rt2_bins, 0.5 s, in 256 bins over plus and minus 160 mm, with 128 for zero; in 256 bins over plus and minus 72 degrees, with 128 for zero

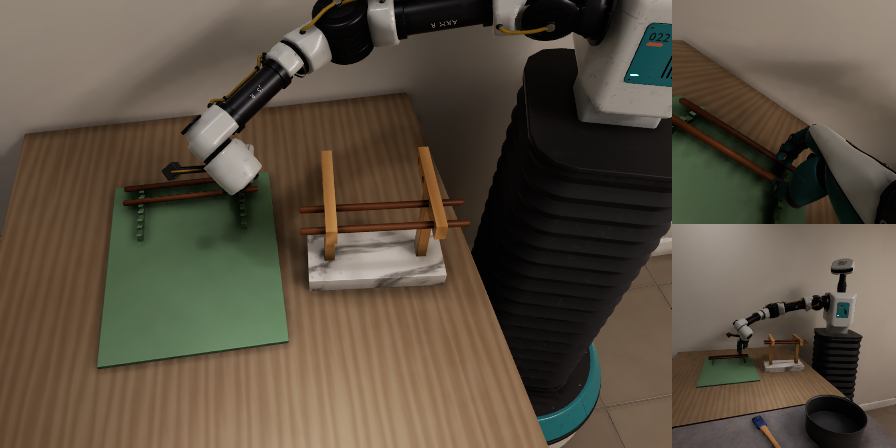R 142 -730 60, -16 -14 -98, -94 -30 19, 24, tips 15 27 124, 24 67 125, 6 66 126, -10 40 66, -21 39 59. Base. Camera 926 -395 924, -63 -9 -77, -15 99 1

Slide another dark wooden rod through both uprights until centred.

0 129 128 118 128 128 128 190 128 128 128 128 128 128 128 128 128 128 128 128 128 128 128 128 128 128
